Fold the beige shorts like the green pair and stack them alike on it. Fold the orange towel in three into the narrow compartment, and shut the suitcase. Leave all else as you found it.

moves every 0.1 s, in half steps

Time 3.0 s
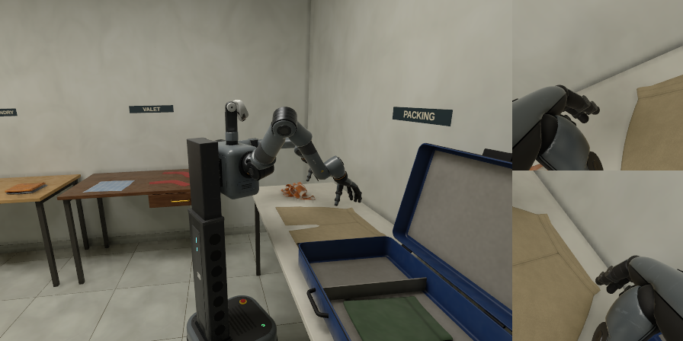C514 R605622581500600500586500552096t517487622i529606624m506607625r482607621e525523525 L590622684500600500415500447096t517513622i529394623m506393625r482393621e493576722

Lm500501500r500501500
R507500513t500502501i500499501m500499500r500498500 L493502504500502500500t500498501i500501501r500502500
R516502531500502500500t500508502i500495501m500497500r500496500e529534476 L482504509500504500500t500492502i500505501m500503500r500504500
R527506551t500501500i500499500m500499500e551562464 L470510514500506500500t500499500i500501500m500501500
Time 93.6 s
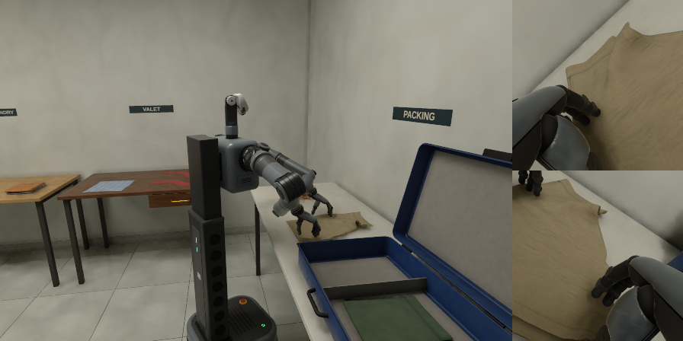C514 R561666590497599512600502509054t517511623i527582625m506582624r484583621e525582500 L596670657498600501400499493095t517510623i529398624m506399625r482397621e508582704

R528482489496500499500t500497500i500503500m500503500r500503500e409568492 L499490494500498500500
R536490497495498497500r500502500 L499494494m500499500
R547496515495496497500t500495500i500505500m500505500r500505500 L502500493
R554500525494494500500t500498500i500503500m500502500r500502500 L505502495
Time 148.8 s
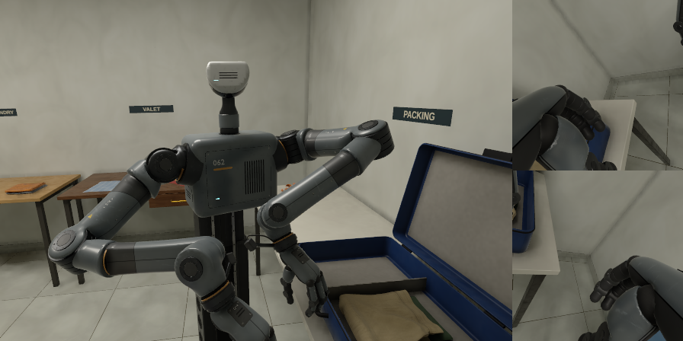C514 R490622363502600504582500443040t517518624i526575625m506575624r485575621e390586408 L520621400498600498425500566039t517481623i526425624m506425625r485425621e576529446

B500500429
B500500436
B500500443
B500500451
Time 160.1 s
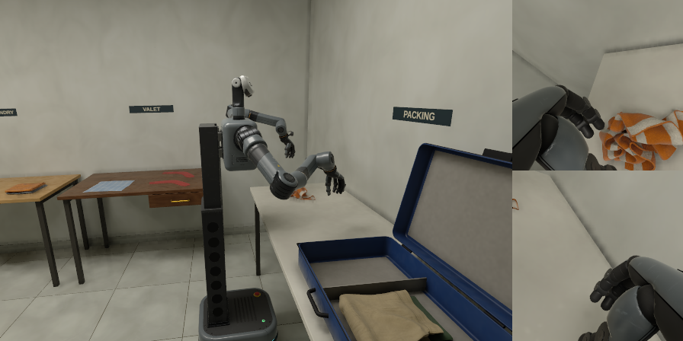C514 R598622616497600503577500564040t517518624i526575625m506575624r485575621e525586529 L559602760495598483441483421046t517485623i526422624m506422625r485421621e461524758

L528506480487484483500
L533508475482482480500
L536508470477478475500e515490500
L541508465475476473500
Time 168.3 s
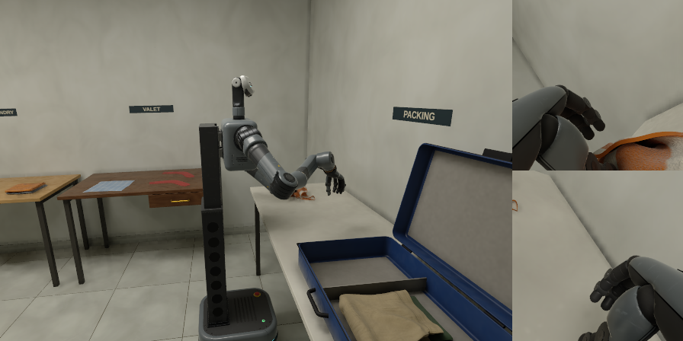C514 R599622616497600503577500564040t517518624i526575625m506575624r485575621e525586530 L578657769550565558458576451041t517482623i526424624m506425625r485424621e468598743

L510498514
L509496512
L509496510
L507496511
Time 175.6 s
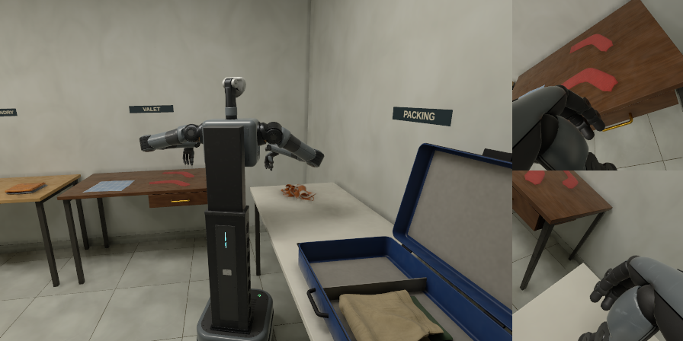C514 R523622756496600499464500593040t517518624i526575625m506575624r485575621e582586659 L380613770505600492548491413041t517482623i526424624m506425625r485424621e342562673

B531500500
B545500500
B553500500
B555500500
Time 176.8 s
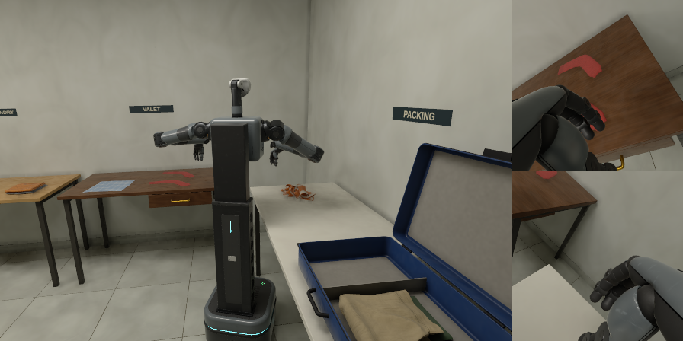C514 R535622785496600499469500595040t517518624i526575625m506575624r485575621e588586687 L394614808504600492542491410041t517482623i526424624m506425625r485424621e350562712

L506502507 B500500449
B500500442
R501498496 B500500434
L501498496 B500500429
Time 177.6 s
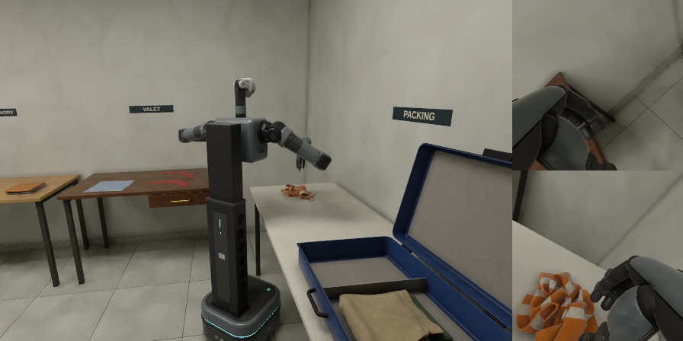C514 R578622749496600500510500599040t517518624i526575625m506575624r485575621e587586639 L458614827500600490502490400041t517482623i526424624m506425625r485424621e377562755

B500500420
R500500498 B500500423
B500500427
B500500433
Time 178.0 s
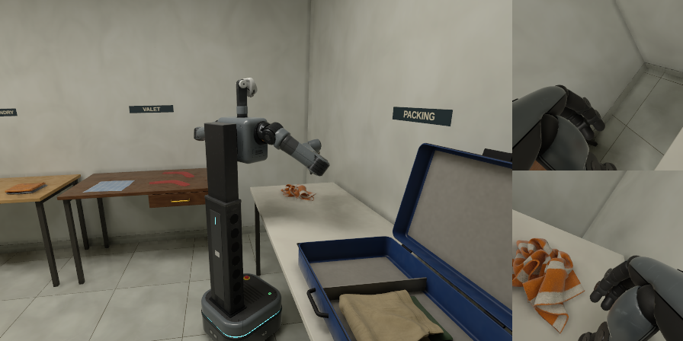C514 R594622723496600501532500595040t517518624i526575625m506575624r485575621e578586613 L494614826498600491479490403041t517482623i526424624m506425625r485424621e400562774

B500500439
B500500447
L498500500 B500500457
R499498502 B500500467
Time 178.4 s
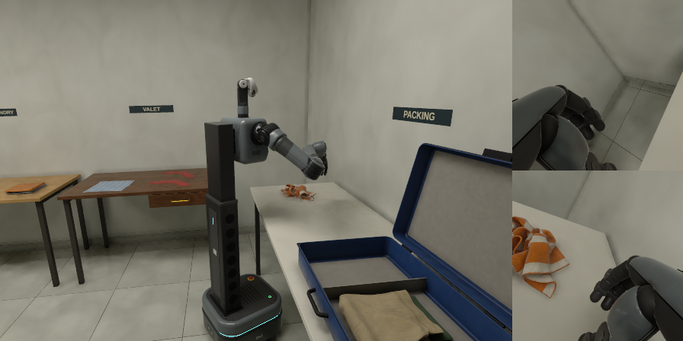C514 R601622704496600502546500589040t517518624i526575625m506575624r485575621e567586596 L518614820497600491465490407041t517482623i526424624m506425625r485424621e418562784

L496500501 B500500478
R499500502 B500500489
R499500502 L496500501
hold
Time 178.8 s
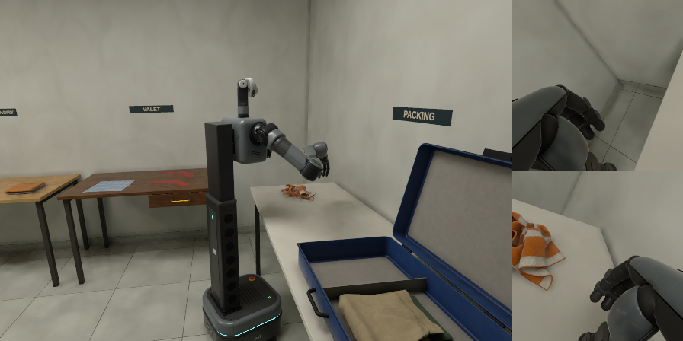C514 R601622700496600502549500587040t517518624i526575625m506575624r485575621e564586592 L522614819496600491462491408041t517482623i526424624m506425625r485424621e423562786

hold
hold
hold
R499500502500504500500 L516500496500508500500
R497500505500506500500 L533502492502516500500
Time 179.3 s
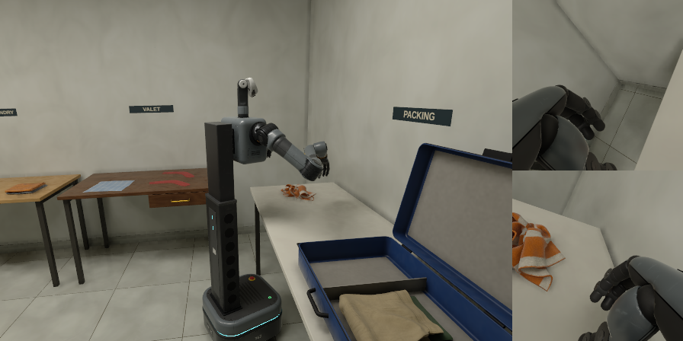C514 R601622700496600502550500587040t517518624i526575625m506575624r485575621e564586593 L523614819496600491460490409041t517482623i526424624m506425625r485424621e423562786

R498502507500508500500 L547502488502524500500
R498502507500512500500 L556504486501528498500
R496502507500512500500 L562504482501532498500
R496502509500512500500i500501500r500501500 L565506479501534498500m500499500
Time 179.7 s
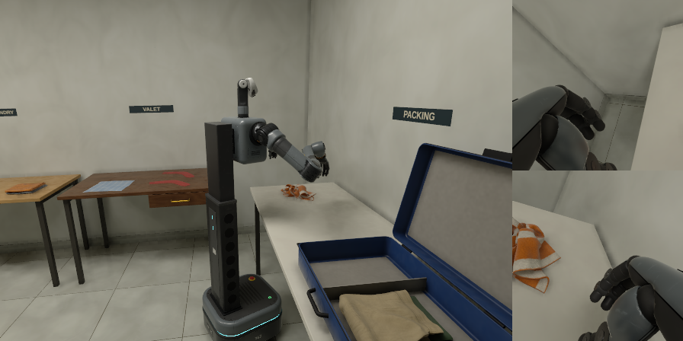C514 R601622702496600502556500583040t517518624i526575625m506575624r485575621e564588595 L534615816496600494443492418041t517482623i526424624m506425625r485424621e430565789

R496502509500514498500 L565506479501534498500
R496502509500514498500 L564506477501534498500
R494502510500514500500 L562508478501534498500
R494502510500512500500t500499500m500501500 L560508476501534498500
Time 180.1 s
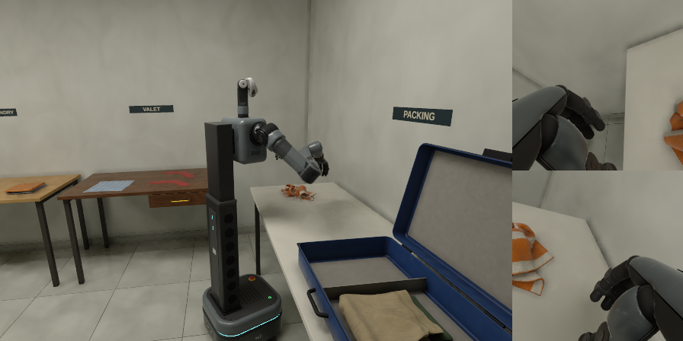C514 R600623704497600502564500577040t517518624i526575625m506575624r485576621e563591598 L548616811495600496424494436042t517482623i526424624m506424625r485424621e440570791

R496502509500512500500 L560508475501536498500
R496502509500512500500 L557508473501536498500
R494502510500514500500 L555508474500534498500
R494502510500512500500i500501500 L555508472500534498500
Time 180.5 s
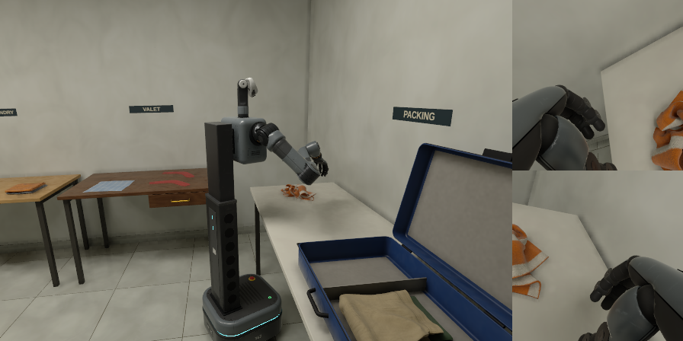C514 R599623706497600503571500570041t516518624i526575625m506576625r485576621e563594601 L561618805495600498409495458042t517482623i526424624m506424625r485424621e449573792

R496502509500512500500 L553508472500534498500
R494502510500512500500 L553510472500534498500t500501500
R494502508500512500500 L550510471500534498500
R494502510500512500500t500499500m500501500r500501500 L550510469500536498500
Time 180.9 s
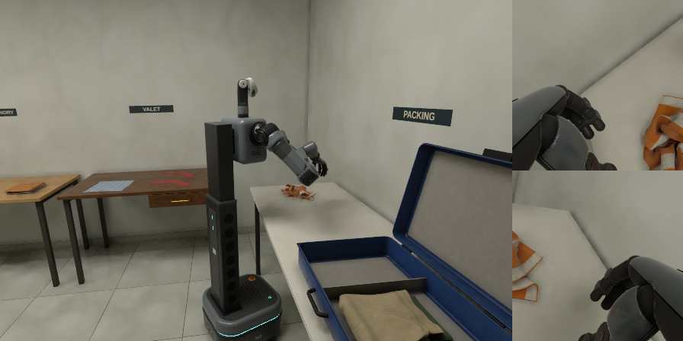C514 R598624708498600503577500563042t516518624i526576625m506576625r485576621e562596604 L572620799496600500402496483042t517483623i526424624m506424625r485424621e459575792

R494502510500512498500 L548510469500536498500
R494504510500512500500 L547512467500534498500
R494504508500512500500 L547514465500534498500
R494502510500512500500i500501500 L547514465498534499500
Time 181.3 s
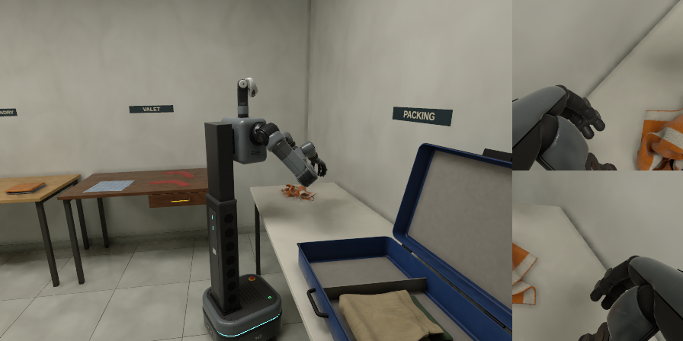C514 R597625710498600503583500556043t516517624i526576625m506577625r485577621e562598608 L583623791497600500400497509042t517483623i526424624m506424625r485424621e470577791

R494502510500512500500 L546514463498534499500
R496502509500512500500 L544514464500534498500i500499500r500499500
R494502510500510500500 L542514462500536498500
R494502508500510500500t500499500m500501500r500501500 L542514461500536498500
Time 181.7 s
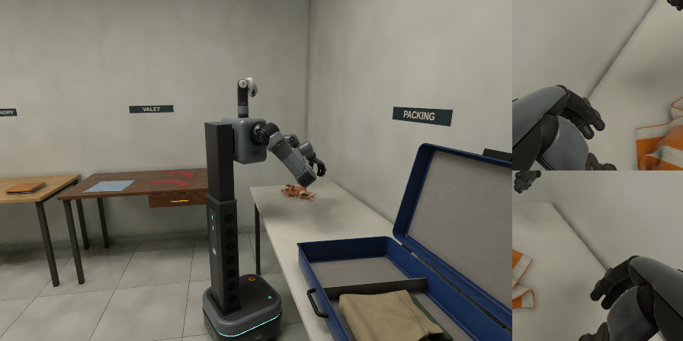C514 R596625712498600503587500549043t516517624i526577625m506577625r485577621e561600612 L592626783498600500406498534043t517483623i526423624m506424625r485423621e481578788

R494504510500512500500 L542516461500534498500
R494504510500512500500 L540516461500534498500
R494502508500510500500 L536516462500532498500
R494502508500510500500 L534514463500530498500
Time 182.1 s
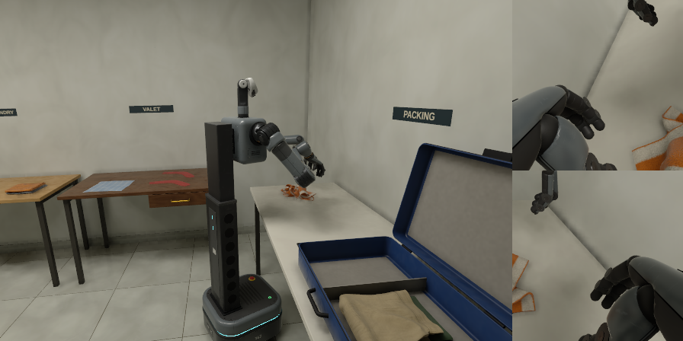C514 R594626714498600503591500541045t516516624i526577625m506578625r485578621e560602615 L601629775499600500418499557043t517483623i526423624m506424625r485423621e494578782

R496502507500508500500 L527512468500526500500
R495502505500506500500 L521510476500520500500
L511506487
L503500495500504498500
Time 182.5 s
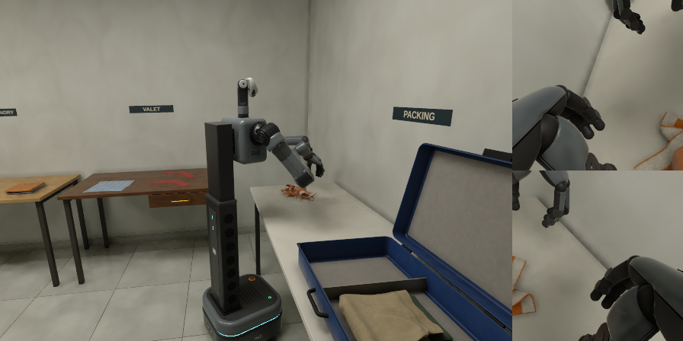C514 R594626715498600503593500537045t516516624i526577625m506578625r485578621e560603618 L605632769500600500427499568043t517483623i526423624m506424625r485423621e502577778

L498498500
hold
hold
hold
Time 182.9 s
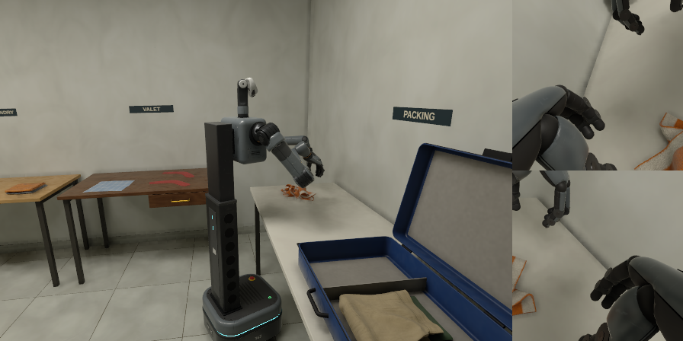C514 R593626715499600503593500537045t516516624i526577625m506578625r485578621e560603618 L605631769500600500428500569043t517483623i526423624m506424625r485423621e501577778

hold
hold
R500498498
hold
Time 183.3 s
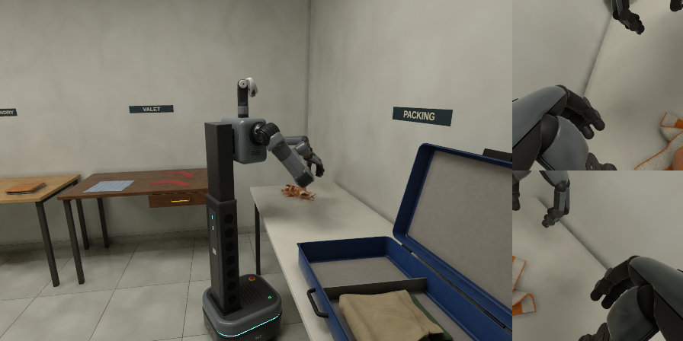C514 R594626715499600503593500537045t516516624i526577625m506578625r485578621e560603617 L605631769500600500427500569043t517483623i526423624m506424625r485423621e501577778

hold
hold
R500504500 L500504500
R500514500e504510499 L500512500e500508502
R500528500e504526499 L500526500e500524502
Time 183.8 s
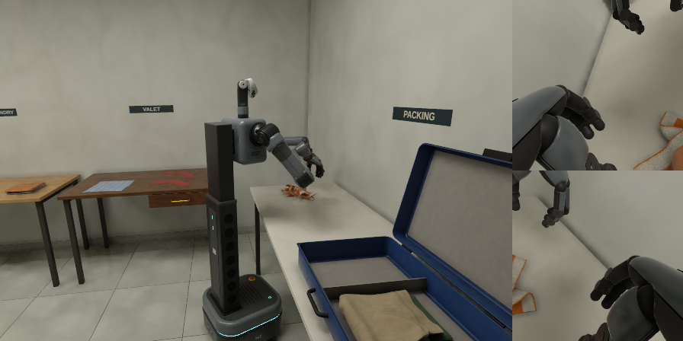C514 R594628715499600503593500537045t516516624i526577625m506578625r485578621e560603617 L605633769500600500428500569043t517483623i526423624m506424625r485423621e501577778

R500540500e502538500 L500540500e500538502
R500550500e498544499 L500552500e501544498
R500550500e498544499 L500552500e501544498
R500544500e500542500 L500544500e501544498
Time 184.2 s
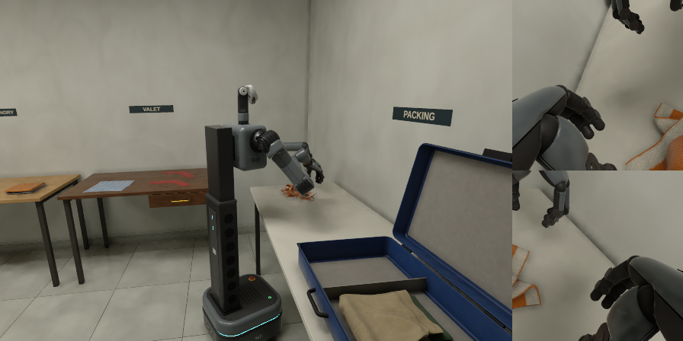C514 R594639715498600503593500537045t516516624i526577625m506578625r485578621e560612617 L605644769500600500427500569043t517483623i526423624m506424625r485423621e501586778

R500540500e500540500 L500538498e500542500
R500540500e500540500 L500538498e500540500
R500540500e500540500 L500540500e500540500
R500538500e500540500 L500540500e500540500
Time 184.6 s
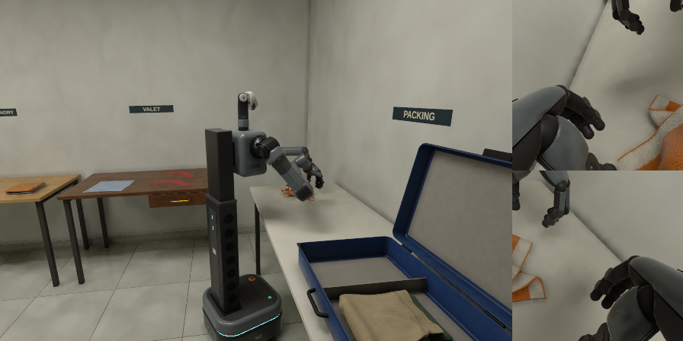C514 R594647715499600503593500537045t516516624i526577625m506578625r485578621e560621617 L605653769500600500427500569043t517483623i526423624m506424625r485423621e501595777

R500538500e500540500 L500540500e500538500
R500538500e500540500 L500538500e500538500
R500538498e500540500 L500536500e500538500
R500536500e502540500 L500534500e500538500
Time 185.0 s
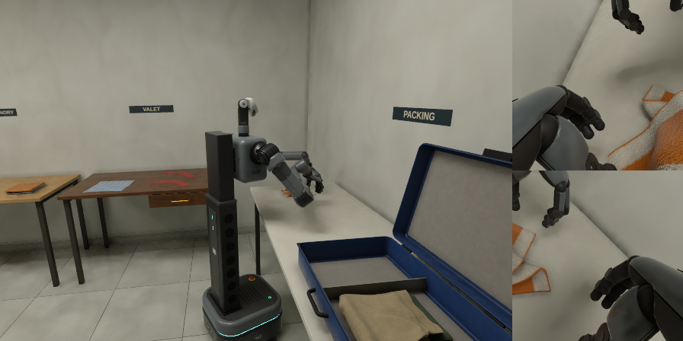C514 R594656715499600503593500537045t516516624i526577625m506578625r485578621e560629617 L605661769500600500427500569043t517483623i526423624m506424625r485423621e502604778

R500530500e504538501 L500528500e499536502
R500516500e504526501 L500516500e499524504
hold
hold
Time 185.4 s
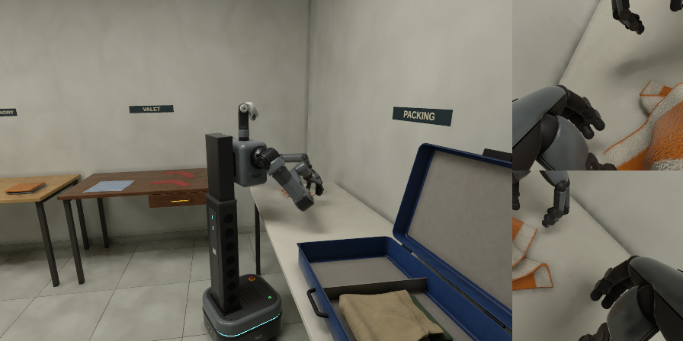C514 R594659715499600503593500537045t516516624i526577625m506578625r485578621e561635617 L605664769500600500428500569043t517483623i526423624m506424625r485423621e501609778

hold
hold
hold
L500510500
L500516500
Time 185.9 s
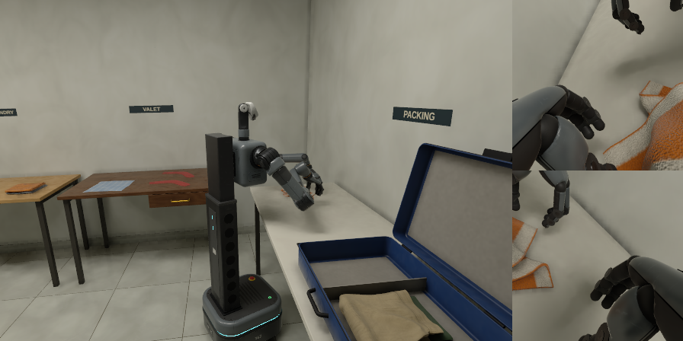C514 R594659715499600503593500537045t516516624i526577625m506578625r485578621e560635617 L605664769500600500427500569043t517483623i526423624m506424625r485423621e501609778

L500524500
L502528500
L502530500500498502500
L502528500
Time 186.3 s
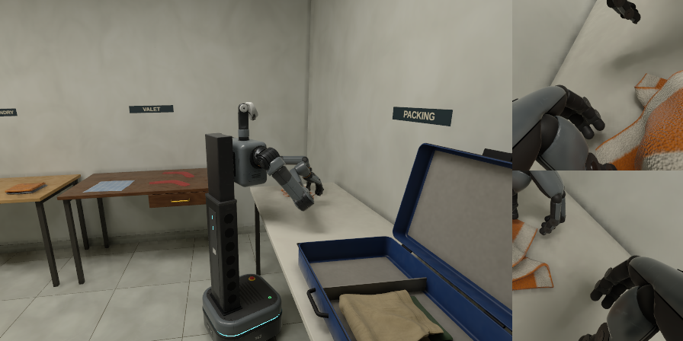C514 R594659715499600503593500537045t516516624i526577625m506578625r485578621e560635617 L606670769500600500427500568043t517483623i526423624m506424625r485423621e503611776

L502524500500500500500
L501520498
L502510500
hold
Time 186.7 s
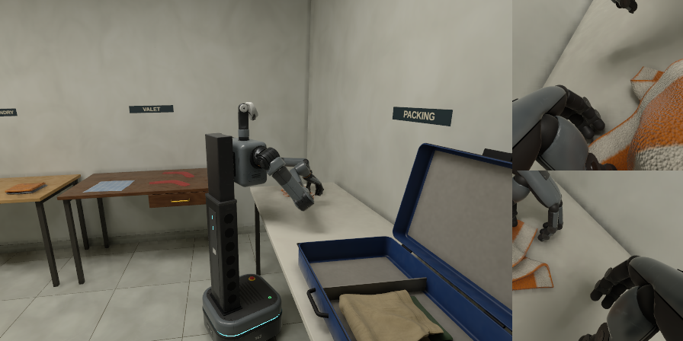C514 R594659715499600503593500537045t516516624i526577625m506578625r485578621e560635617 L606674769500600500427500568043t517483623i526423624m506424625r485423621e504612774

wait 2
L500502500
L500504500
L500506500
hold
Lt500500501
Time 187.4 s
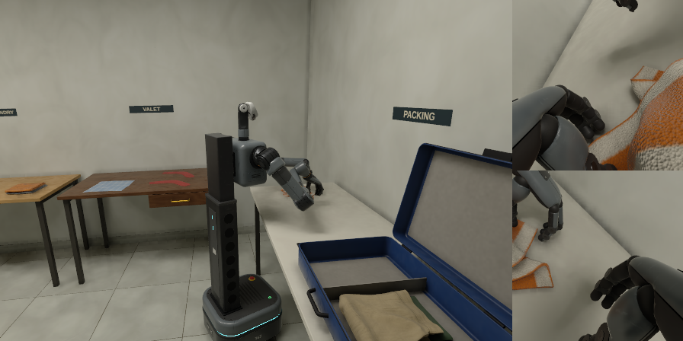C514 R594659715499600503593500537045t516516624i526577625m506578625r485578621e560635617 L606674769500600500427499568043t517483624i526423624m506424625r485423621e504612774

L500506500
hold
L498508500
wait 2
L499508502t500498499i500501500m500501500r500504500
Lt500493499i500503500m500502500r501506500
L497506503t500497500i500504500m500503500r500503500
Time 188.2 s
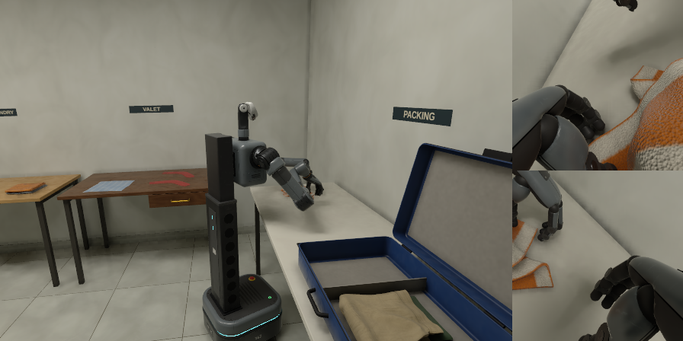C514 R594659715499600503593500537045t516516624i526577625m506578625r485578621e560635617 L606674769499600501427499568041t517482624i526424624m506424625r485426621e504612774

L497506503t500491499i500504500r500503500
L497506503t500499500i500501500m500502500
Lt500494499i500503499m500502499r500504500
L497506503t502481496i499510498m500506498r500504500
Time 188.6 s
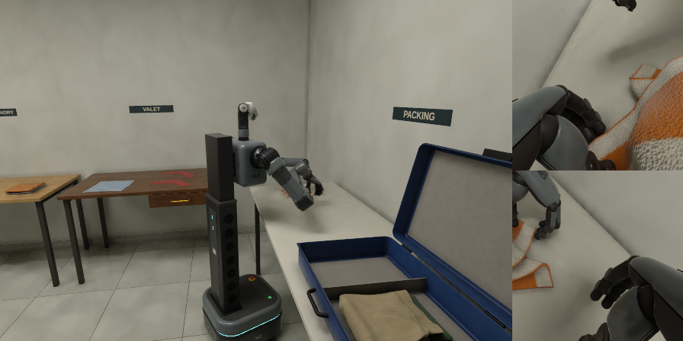C514 R594659715499600503593500537045t516516624i526577625m506578625r485578621e560635617 L605674770500600501427499568034t517478623i526428624m506427625r485429621e503612774

Lt503469490i499517496m500510497
L497506503t504467487i499518495m500511497r500503500
Lt503478491i499514496m500509498r500504500
L497502503t502487495m500507499r500505500
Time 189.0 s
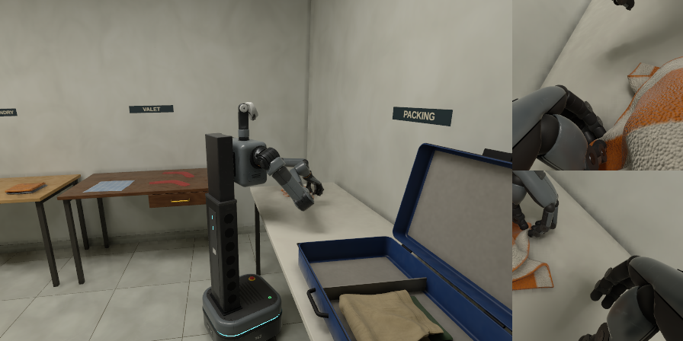C514 R594659715499600503593500537045t516516624i526577625m506578625r485578621e560635617 L605675770500600500427500568001t518455617i525439622m506436622r486434621e503612775

L496504501t501489496i499511497r500505500
L496506501t501488496i499512497m500507499r500505500
L497506503t501491497i499511497r500504500
L495508503t501489495i499513496m500507498r500504500
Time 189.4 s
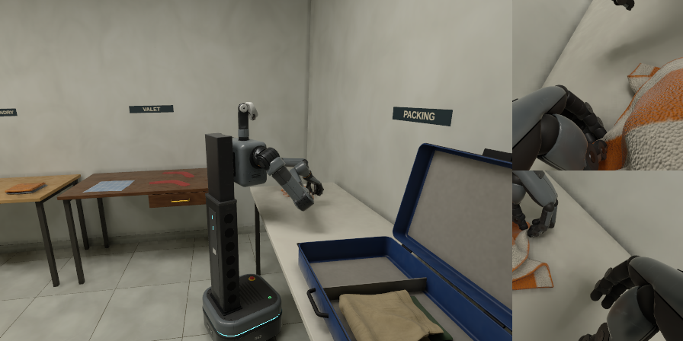C514 R594659715499600503593500537045t516516624i526577625m506578625r485578621e560635617 L605675770500600500427500568000t519455619i525439624m506438623r486440621e503612775

Lt501490496i499512496m500507498r500503500
L495508503t501486494i499515495m500508498
L493510506r500502500
Lt502480490i499518493m500510496
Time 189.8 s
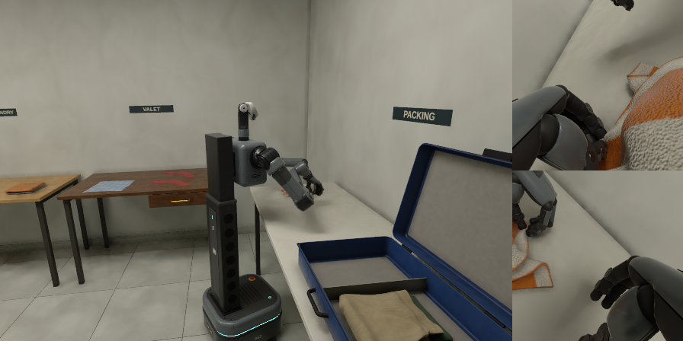C514 R594659715499600503593500537045t516516624i526577625m506578625r485578621e560635617 L604675771500600500427500568000t518455619i525439624m506439624r486443621e502612775

L493510504t503478489i498519493m500511496r500502500
L493508504i498520492
Lt503478488m500512495
L495510505t503477488i498521492r500502500
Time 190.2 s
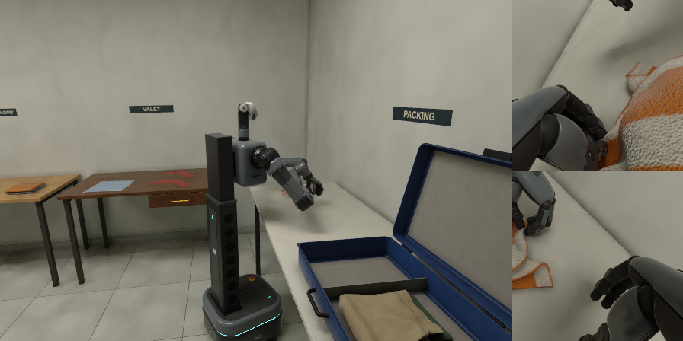C514 R594659715499600503593500537045t516516624i526577625m506578625r485578621e560635617 L604675771500600500427500568000t519455620i525440624m506439625r487444621e501612776

Lm500512495
L497508503
Lt503476487i498521491m500513495r500501500
Li498522491r500501500
hold
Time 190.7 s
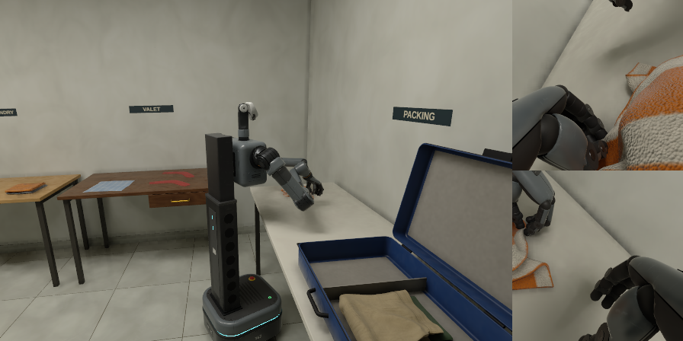C514 R594659715499600503593500537045t516516624i526577625m506578625r485578621e560635617 L603675771500600500427500568000t519456620i525440625m506440625r487447621e501612776

Lt503475487
Lm500513494r500501500
hold
L497504503t503474486i498522490
L497496503
L497486503500498502500
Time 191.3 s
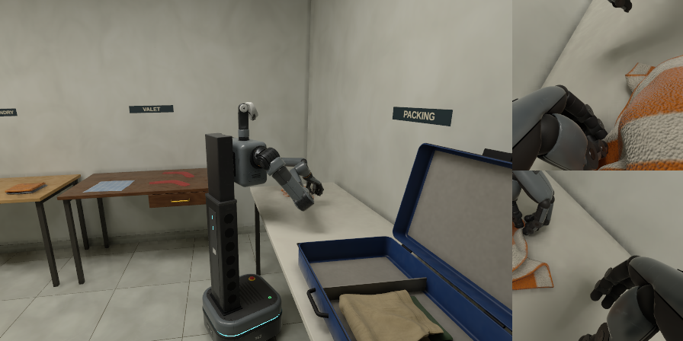C514 R594659715499600503593500537045t516516624i526577625m506578625r485578621e560635617 L603674772500600500427500568000t519455620i525440625m506440625r487448621e501612776

L499474502
L499466502500498500500
L499462502500496500500
L497462503
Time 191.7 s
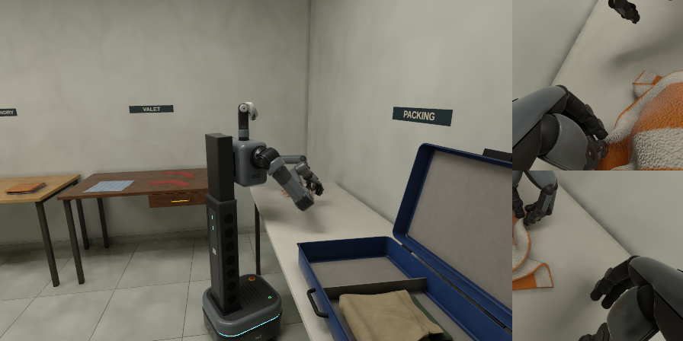C514 R594659715499600503593500537045t516516624i526577625m506578625r485578621e560635617 L603667773499600500425499566000t519455620i525440625m506440625r487448621e499611779

L497464503500496500500
L495464505500496500500
L495464505500494500500
L495466505500494500500
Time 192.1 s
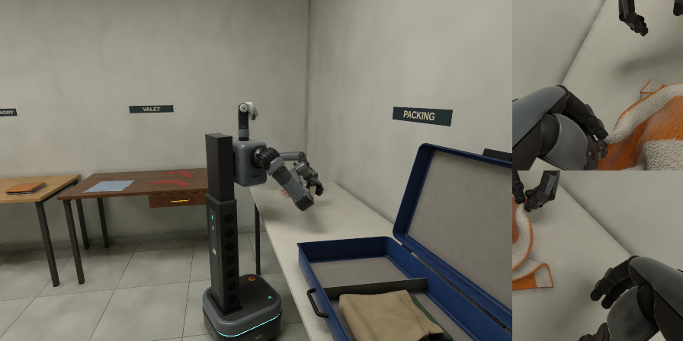C514 R594659715499600503593500537045t516516624i526577625m506578625r485578621e560635617 L602659773499600500423500564000t519455620i525440625m506440625r487448621e497609781

L494466508500494500500
L494464510500492500500
L493466512500492500500
L490466511500492502500
